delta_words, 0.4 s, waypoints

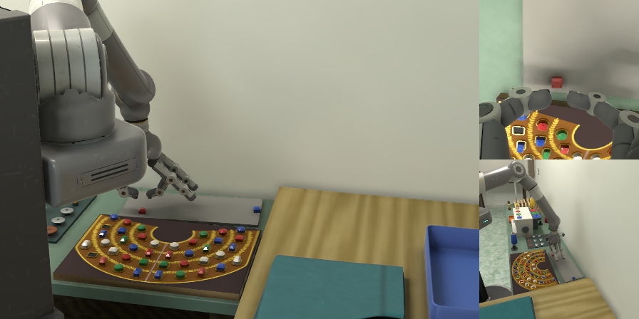R -227 837 1816, 5 100 0, 100 -5 -3, 18, tips 0 -22 158, 30 125 157, 0 20 161, -30 125 157. Base. Camera 892, 1 37 93, 100 -2 0

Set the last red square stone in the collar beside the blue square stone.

R down 37 ccw 1 close 1t500500500i500500500m500500500r500499500 B500500500
